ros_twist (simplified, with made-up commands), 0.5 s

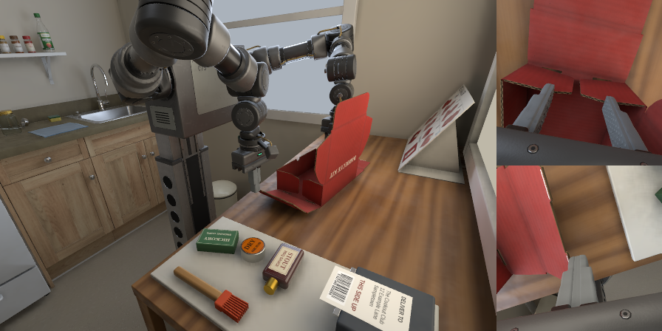R 387 -167 88, 1 3 -100, -16 -99 -3, 0. L 494 206 84, 1 0 -100, 98 -18 1, 60. Base. Camera 733 -659 431, -54 73 -42, 82 58 -5

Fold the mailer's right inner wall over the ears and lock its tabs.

right_twist: {linear: {x: 0.015, y: 0.090, z: 0.073}, angular: {x: 0.67, y: -0.11, z: 0.01}}
right_gripper: {position: 0.020}
left_twist: {linear: {x: 0.000, y: 0.000, z: 0.000}, angular: {x: 0.00, y: 0.00, z: 0.00}}
left_gripper: {position: 0.061}
cmd_vel: {linear: {x: 0.000, y: 0.000}, angular: {z: 0.000}}
